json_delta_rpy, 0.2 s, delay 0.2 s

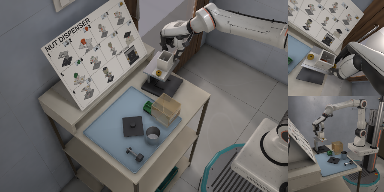R 636 47 161, 0 0 -100, 100 0 0, 9, tips 21 44 177, 23 87 178, 9 63 99, -14 59 88, -31 58 79. Camera 114 838 1138, 38 -45 -81, -76 -65 0

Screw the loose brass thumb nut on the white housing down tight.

{"arm": {"grip": 0.05, "thumb": {"thumb_x": -12.1, "thumb_y": 5.8, "thumb_z": 0.0}, "index": {"index_x": 10.7, "index_y": -5.0, "index_z": 0.0}}}
